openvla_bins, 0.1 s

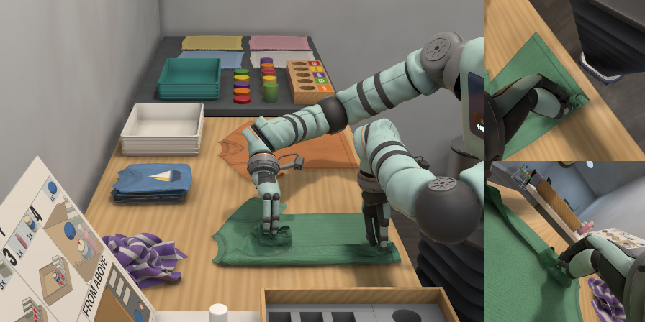R 56 133 1259, 0 100 4, 0 4 -100, 0, tips 13 40 101, 19 48 106, 4 46 104. L 265 161 1229, 11 96 -25, 14 -27 -95, 0, tips 14 -35 103, 18 -46 104, 5 -47 104. Base. Camera 662, 0 -92 -40

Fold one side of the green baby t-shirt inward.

128 131 132 126 128 128 0 128 128 128 128 128 128 128 128 128 128 129 130 123 128 127 0 128 128 128 128 128 128 128 128 128 128 128 128
